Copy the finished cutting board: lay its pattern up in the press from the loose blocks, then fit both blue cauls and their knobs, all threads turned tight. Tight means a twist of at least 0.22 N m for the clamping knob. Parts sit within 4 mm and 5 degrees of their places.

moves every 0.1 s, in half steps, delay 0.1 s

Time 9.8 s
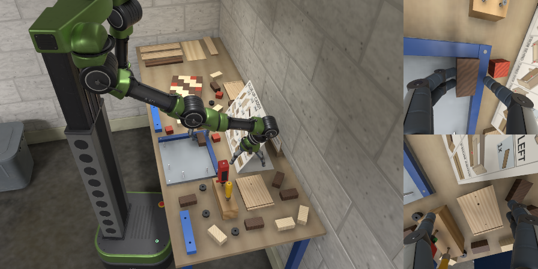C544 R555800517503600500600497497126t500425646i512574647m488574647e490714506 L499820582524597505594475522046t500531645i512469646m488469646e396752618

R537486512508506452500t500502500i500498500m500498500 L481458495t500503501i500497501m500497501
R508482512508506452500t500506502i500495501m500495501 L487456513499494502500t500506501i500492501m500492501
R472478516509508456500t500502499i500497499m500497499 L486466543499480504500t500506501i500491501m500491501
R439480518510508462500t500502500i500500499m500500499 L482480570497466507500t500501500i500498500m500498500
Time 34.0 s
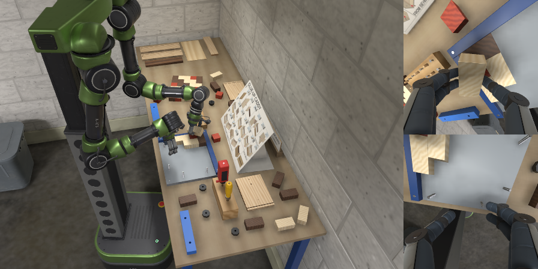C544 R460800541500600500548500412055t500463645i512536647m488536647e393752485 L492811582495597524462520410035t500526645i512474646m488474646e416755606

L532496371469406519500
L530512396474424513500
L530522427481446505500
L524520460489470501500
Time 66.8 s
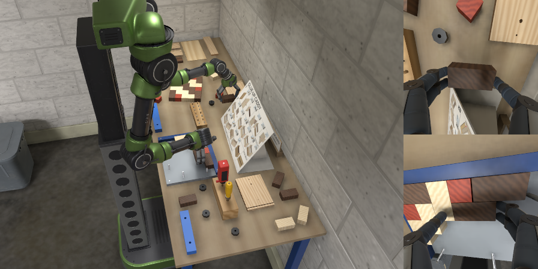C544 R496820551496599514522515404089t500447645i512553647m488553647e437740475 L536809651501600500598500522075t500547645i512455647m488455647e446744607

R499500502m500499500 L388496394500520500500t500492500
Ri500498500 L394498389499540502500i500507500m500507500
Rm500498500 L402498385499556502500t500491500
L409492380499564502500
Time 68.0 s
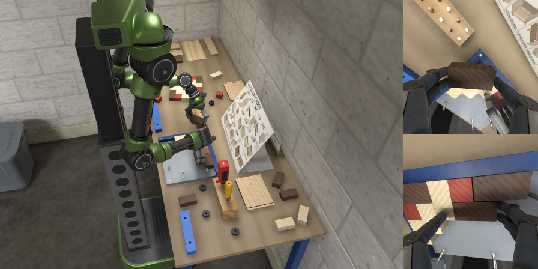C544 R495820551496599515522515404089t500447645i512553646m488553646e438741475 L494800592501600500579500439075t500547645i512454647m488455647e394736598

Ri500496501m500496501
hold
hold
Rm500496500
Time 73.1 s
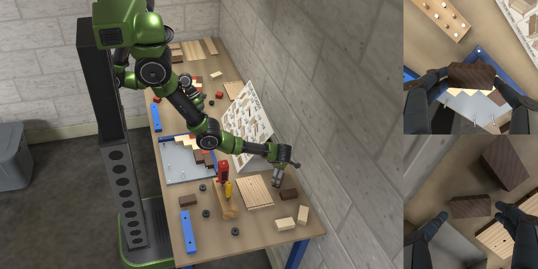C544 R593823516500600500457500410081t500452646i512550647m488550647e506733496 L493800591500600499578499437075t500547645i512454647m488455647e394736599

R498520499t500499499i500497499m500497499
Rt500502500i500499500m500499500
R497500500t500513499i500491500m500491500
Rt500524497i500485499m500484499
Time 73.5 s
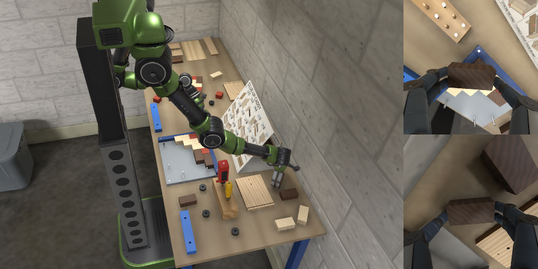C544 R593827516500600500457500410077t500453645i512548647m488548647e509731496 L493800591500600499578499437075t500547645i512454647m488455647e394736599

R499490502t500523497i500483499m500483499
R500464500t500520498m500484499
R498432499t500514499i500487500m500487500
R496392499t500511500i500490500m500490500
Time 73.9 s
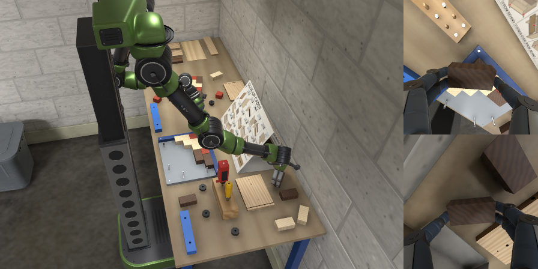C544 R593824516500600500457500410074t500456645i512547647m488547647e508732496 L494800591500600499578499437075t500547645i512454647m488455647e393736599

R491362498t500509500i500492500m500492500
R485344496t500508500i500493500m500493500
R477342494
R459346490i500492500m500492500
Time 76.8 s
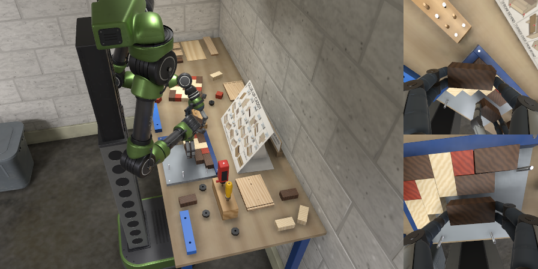C544 R484812551500600500522500402074t500455645i512547647m488547647e441738464 L493800591500600499578499437075t500547645i512454647m488455647e394736599

Rt500510499m500491499
hold
hold
Rt500509500i500492500m500492500
R500502500t500508500i500493500m500493501
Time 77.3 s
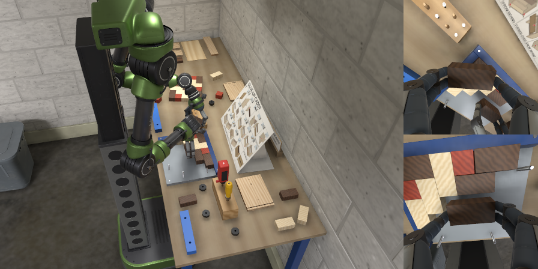C544 R484812551500600500522500402075t500455645i512547647m488547646e441738464 L493800591500600499578499437075t500547645i512454647m488455647e394736599

R503520503
R505540504502498501500m500493500
R505550504t500510499i500492499m500491499
R504546501t500512499i500491499m500490499
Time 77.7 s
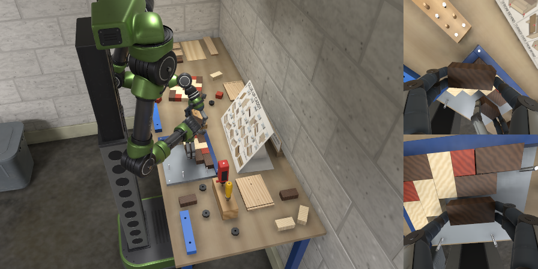C544 R484815551500600500522500403075t500455645i512547647m488547647e441739465 L493800591500600499578499437075t500547645i512454647m488455647e394736599

R503532500i500491500m500491500
R500520500t500508500i500493500m500493500
Rt500503500i500498500m500498500
R498502499503500500500t500499500i500501500m500501500
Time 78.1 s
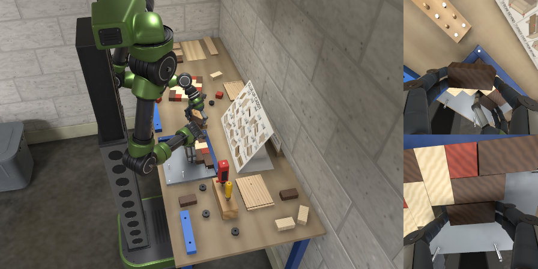C544 R485822551500600500523500403075t500455645i512547646m488547647e442740467 L493800591500600499578499437075t500547645i512454647m488455647e394736599

R499490494517500504500t500498500i500502500m500502500
R499482494529500508500t500497500i500503500m500503500
R497482510528500507500t500496500i500504500m500504500
R494490526t500493500i500504500m500504500
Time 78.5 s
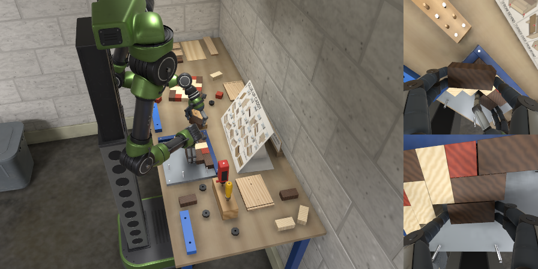C544 R485821551497600509523509403079t500453645i512549647m488549647e438739466 L493800591500600499578499437075t500547645i512454647m488455647e394736599

R495496535t500495500i500502500
R496498533
R499500527
R498500522
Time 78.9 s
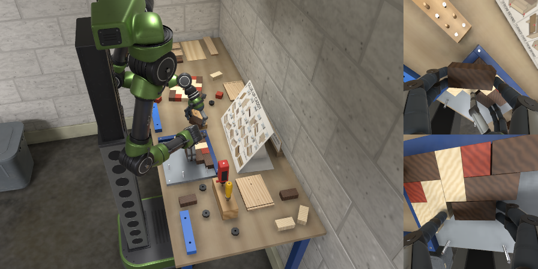C544 R484820556496599515523516404088t500447645i512553647m488553647e440739467 L493800591500600499578499437075t500547645i512454647m488455647e394736599

R497500513m500499500
Rm500499500
hold
Ri500497500
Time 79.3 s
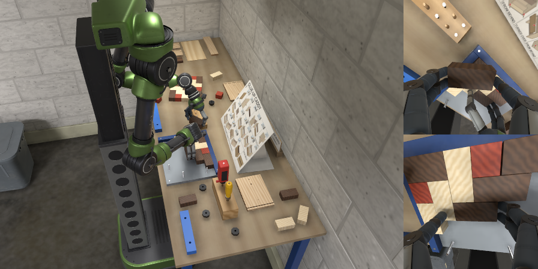C544 R484820559496599515523516404090t500447645i512554646m488554646e442740468 L493800591500600499578499437075t500547645i512454647m488455647e394736599

Rm500497500
hold
Ri500496501m500496500
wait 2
R503494484i500495501m500496501 L498500499
R507488469m500495501 L498502499500502500500
R509466466498502499500m500497500 L497504495500504500500
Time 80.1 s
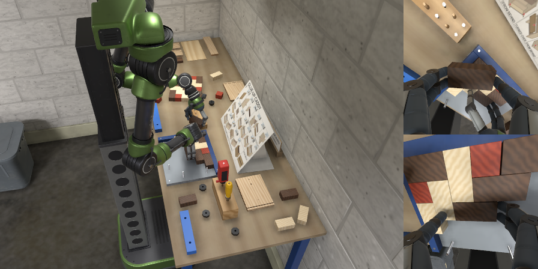C544 R484820558496599515523516404089t500447645i512553647m488553646e441740467 L493800591500600499578499437075t500547645i512454647m488455647e394736599

R517446475498504499500i500501500m500501500 L493508489500506500500
R549440470495506496500i500502499 L491510485500508500500
R589448459493508497500 L488514483502510501500
R618460446489510494500 L485516480500512500500
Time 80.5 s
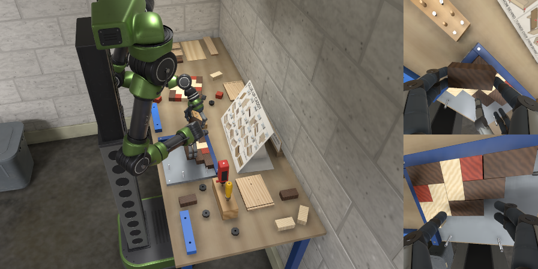C544 R488812553497599515521515403087t500447645i512551647m488551647e435738467 L492801589500600499576499435075t500547645i512454647m488455647e393735600

R630466440489510494500i500501500m500501500 L482520475500516500500
R633468437487510494500 L474522459500524500500
R635468434487510494500 L464524440500534500500
R634468433487510494500 L453522424500542500500
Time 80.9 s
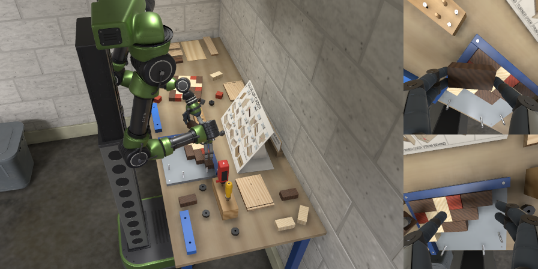C544 R509805542501600509515509402088t500447645i512552647m488552647e436741480 L489805584500600500569500428075t500547645i512454647m488455647e392735604

R630466430488512496500t500496500i500504500m500504500 L445518415500548500500
R629462426490514497500 L442512407500554500500
R624460420493518499500i500503500 L438508404499556502500
R618462410495526506500 L448514417499546502500
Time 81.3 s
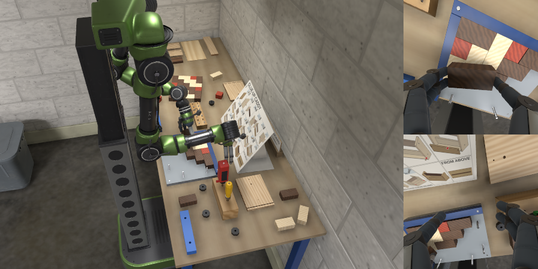C544 R533799530504600503508502400093t500444645i512555647m488555647e449744490 L480808570500600501546501411075t500547645i512454647m488455647e394734617

R615470402499538514500 L461522440499534502500
R613488398501552521500 L478520464
R613506401503566525500 L490510484497508500500
R619528416504580521500
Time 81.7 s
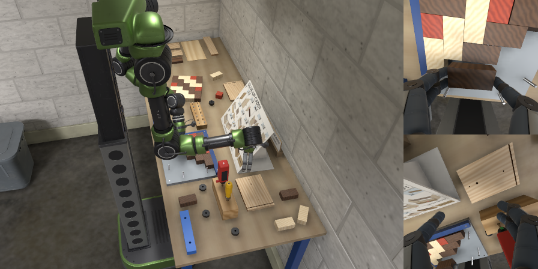C544 R554794513497600502487502401095t500443645i512556647m488556647e467745493 L473812559500600501523501403075t500547645i512454647m488455647e402735626

R624544433502590510500
R627554448497596497500
R627558461490598490500
R626560471486596489500
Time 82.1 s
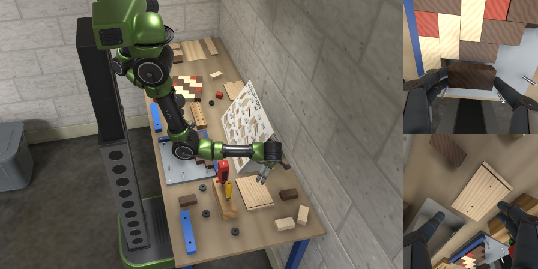C544 R576801500489599508438500421095t500443645i512556647m488556647e485742490 L473812558500600500523500403075t500547645i512454647m488455647e402735626

R620560478484588487500
R602554485486572489500
R577546490489554491500
R544528497492532494500
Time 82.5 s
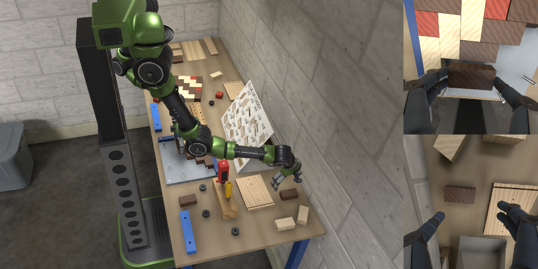C544 R598811494497600504406499465095t500443645i512556647m488556647e498737491 L472812558500600500523500403075t500547645i512454647m488455647e402735626

R517512501
R503502503498504496500
hold
hold
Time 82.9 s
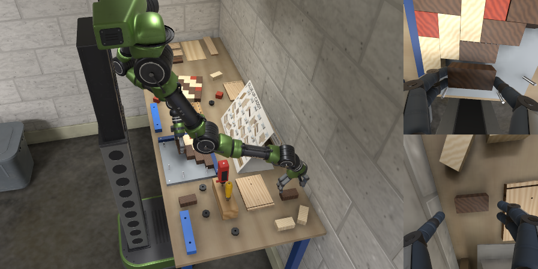C544 R604815493500600501402500479095t500443645i512556647m488556647e503735492 L473812558500600500523500403075t500547645i512454647m488455647e402735626

hold
hold
R495526503499500502500t500501500i500499500 L499520502502502501500
R492552507t500508501i500495501m500495501 L497540503
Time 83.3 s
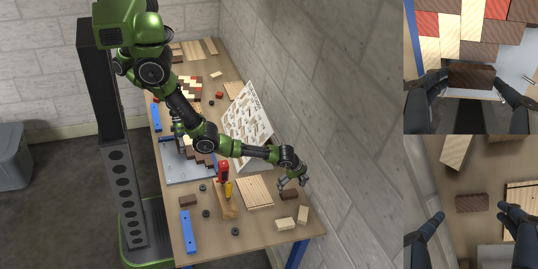C544 R604815494500600501402501479095t500443645i512556647m488556647e503735492 L472812558500600500523500403075t500547645i512454647m488455647e402735626

R491562505t500503500i500497500m500498500 L499550502502502501500
R496552502t500508500i500492500m500492500 L500546500
R497534500t500504499i500492499m500491499 L500532500
R497518500t500504500i500496500m500497500 L499520502t500494500i500505499m500505499
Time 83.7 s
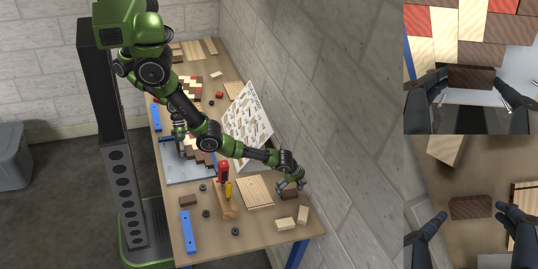C544 R603825494499600500402499479086t500448646i512551647m488552647e507732492 L473820558499600501522501402075t500547645i512454647m488455647e404737624

Rt500504500i500496500m500496500 Lt500498500i500502500m500502500
R497500500t500507500i500495500m500496500 L498500499503500500500t500501500i500499500m500499500
R497496500t500515499i500489500m500489500 L494490495516500503500t500502500i500498500m500498500
R497492500t500522497i500483499m500484499 L491482495529500505500t500503500i500497500m500497500
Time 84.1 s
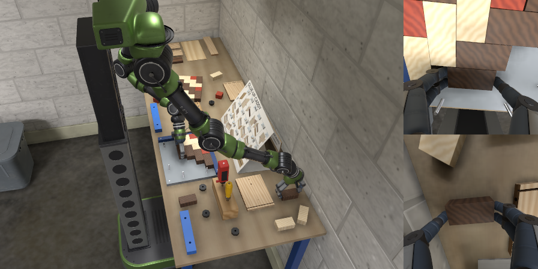C544 R603827494500600500402500479077t500453645i512546647m488547647e509732492 L473822558499600501522502402077t500548645i512454647m488454647e404737623

R496468502t500519498i500485499m500485499 L492482509525498504500t500504500i500496500m500496500
R486444504t500516498i500486499m500486499 L494490526t500505500i500495500m500495500
R460418514500496500500t500512499i500489499m500489499 L495496535504498501500t500503500
R427406526500490500500t500510500i500491500m500491500 L495498532
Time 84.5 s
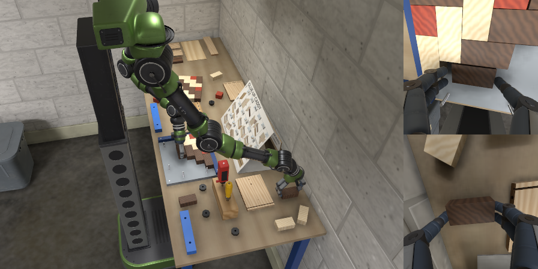C544 R602823495500600500402500479074t500455645i512546647m488546647e505734492 L472820560496599514522515404085t500552645i512450647m488450647e408738625

R399408539500484500500t500508500i500492500m500493500 L495500529
R384416548500478500500t500507500i500493500m500494500 L494500523
R376426552499472502500t500507500
R376432552499470502500 L498500506
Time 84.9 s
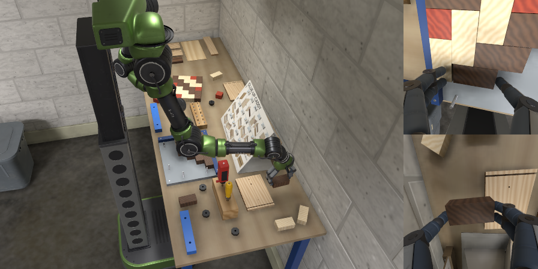C544 R587807501501600500404500471075t500454645i512546647m488546647e484742494 L471820565496599515522515404089t500554645i512448647m488448647e404737624

R375436553500468503500t500508500
R372442557502470501500t500509500i500492500m500493500 L499500502
R369454564502468501500 Lt500498501
R370468572502470501500
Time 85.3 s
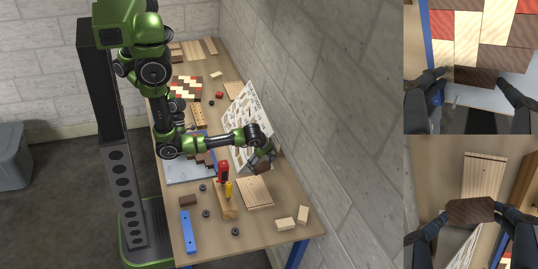C544 R565795510501600499411500453075t500454645i512546647m488546647e463745493 L471820566496599515522516404090t500555645i512448647m488448647e403737624

R372486582500468503500
R379500590500468503500 Lt500497500
R385512598500468503500
R390518602502468501500
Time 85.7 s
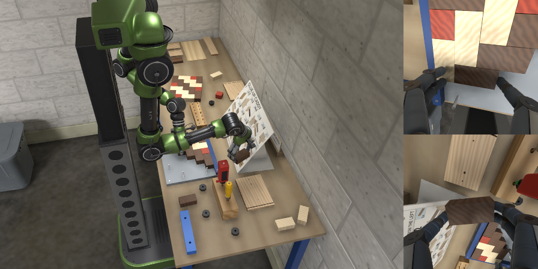C544 R542791524500600499422500437075t500454645i512546647m488546647e447744489 L471820566496599515522515404090t500555646i512448647m488448647e403737624

R396526601502470501500 Lt500497500
R402532596502472501500
R418536580502480501500 Lt500496500
R438536561502486501500
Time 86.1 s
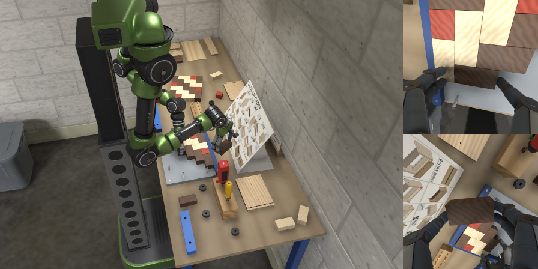C544 R524795542500600499435499424075t500454645i512546647m488546647e442742480 L471820566496599515522516404090t500555645i512448647m488448647e403737624

R464526535
Lt500496501
hold
R499500502502498501500
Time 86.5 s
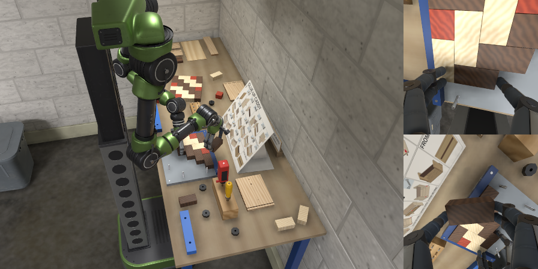C544 R516800550500600499440499420075t500454645i512546647m488546647e443742477 L471820566496599515522516404089t500554645i512448647m488448647e404737624

hold
hold
hold
R494500501 L501496483
